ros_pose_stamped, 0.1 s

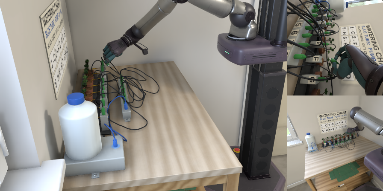R 716 -48 993, 75 -8 -66, 31 92 24, 2, tips 18 34 107, 19 57 109, 6 45 62, -10 43 55, -22 42 50. Base. Camera 682 1354 1493, -9 -89 -44, -99 13 -5
pose: {position: {x: 0.7164, y: -0.0476, z: 0.9934}, orientation: {x: 0.195, y: 0.890, z: 0.046, w: 0.410}}
gripper: {position: 0.0020}
thumb: {thumb_x: 0.0178, thumb_y: 0.0339, thumb_z: 0.1070}
index: {index_x: 0.0194, index_y: 0.0567, index_z: 0.1085}
middle: {middle_x: 0.0061, middle_y: 0.0452, middle_z: 0.0621}
ring: {ring_x: -0.0101, ring_y: 0.0432, ring_z: 0.0555}
little: {little_x: -0.0221, little_y: 0.0420, little_z: 0.0504}
base: {forward: 0.0000, left: 0.0000, turn_left: 0.000}

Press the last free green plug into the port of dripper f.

pose: {position: {x: 0.7294, y: -0.0381, z: 0.9882}, orientation: {x: 0.065, y: 0.898, z: -0.004, w: 0.435}}
gripper: {position: 0.0000}
thumb: {thumb_x: 0.0188, thumb_y: 0.0423, thumb_z: 0.1035}
index: {index_x: 0.0204, index_y: 0.0478, index_z: 0.1032}
middle: {middle_x: 0.0062, middle_y: 0.0445, middle_z: 0.0614}
ring: {ring_x: -0.0106, ring_y: 0.0428, ring_z: 0.0552}
little: {little_x: -0.0217, little_y: 0.0421, little_z: 0.0505}
base: {forward: 0.0000, left: -0.0002, turn_left: -0.001}
